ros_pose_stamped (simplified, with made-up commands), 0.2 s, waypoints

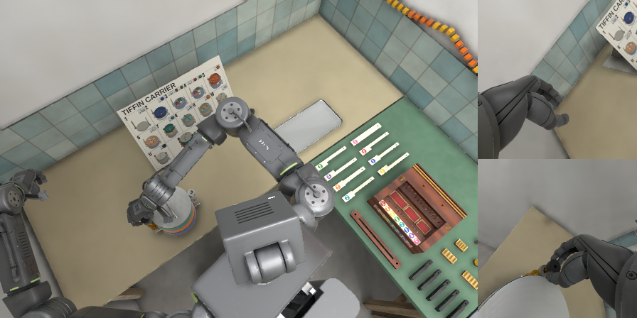R 423 134 983, 0 -1 -100, 41 91 -1, 20, tips 14 23 104, 20 55 105, 5 56 105, -9 36 47, -18 36 43. L 653 274 1130, 0 0 -100, -91 43 0, 24, tips 13 -21 104, 17 -57 105, 4 -58 105, -10 -58 102, -23 -60 92. Base. Camera 58 63 2026, 26 -26 -93, -71 -71 0
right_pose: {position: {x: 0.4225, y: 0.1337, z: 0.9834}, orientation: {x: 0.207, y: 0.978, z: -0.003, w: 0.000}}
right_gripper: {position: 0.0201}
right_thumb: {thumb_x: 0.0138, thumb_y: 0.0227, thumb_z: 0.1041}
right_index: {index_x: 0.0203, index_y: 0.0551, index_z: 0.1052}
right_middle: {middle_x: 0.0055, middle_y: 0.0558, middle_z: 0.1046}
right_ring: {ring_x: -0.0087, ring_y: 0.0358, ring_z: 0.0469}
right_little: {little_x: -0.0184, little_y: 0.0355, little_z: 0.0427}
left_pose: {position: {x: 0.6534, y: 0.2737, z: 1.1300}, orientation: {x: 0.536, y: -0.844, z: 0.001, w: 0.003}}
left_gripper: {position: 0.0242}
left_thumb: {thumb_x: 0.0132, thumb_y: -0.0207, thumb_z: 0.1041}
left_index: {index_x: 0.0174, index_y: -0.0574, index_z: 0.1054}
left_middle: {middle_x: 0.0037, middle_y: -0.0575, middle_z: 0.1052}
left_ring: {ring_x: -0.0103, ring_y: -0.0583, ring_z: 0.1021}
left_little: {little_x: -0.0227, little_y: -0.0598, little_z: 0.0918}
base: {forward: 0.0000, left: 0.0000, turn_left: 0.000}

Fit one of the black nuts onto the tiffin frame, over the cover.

right_pose: {position: {x: 0.4231, y: 0.1340, z: 0.9748}, orientation: {x: 0.207, y: 0.978, z: -0.004, w: 0.000}}
right_gripper: {position: 0.0053}
right_thumb: {thumb_x: 0.0147, thumb_y: 0.0337, thumb_z: 0.1012}
right_index: {index_x: 0.0190, index_y: 0.0490, index_z: 0.1037}
right_middle: {middle_x: 0.0054, middle_y: 0.0514, middle_z: 0.1032}
right_ring: {ring_x: -0.0090, ring_y: 0.0353, ring_z: 0.0467}
right_little: {little_x: -0.0181, little_y: 0.0355, little_z: 0.0426}
left_pose: {position: {x: 0.6534, y: 0.2738, z: 1.1300}, orientation: {x: 0.536, y: -0.844, z: 0.001, w: 0.003}}
left_gripper: {position: 0.0243}
left_thumb: {thumb_x: 0.0131, thumb_y: -0.0208, thumb_z: 0.1041}
left_middle: {middle_x: 0.0037, middle_y: -0.0576, middle_z: 0.1052}
left_ring: {ring_x: -0.0104, ring_y: -0.0582, ring_z: 0.1023}
left_little: {little_x: -0.0228, little_y: -0.0592, little_z: 0.0919}
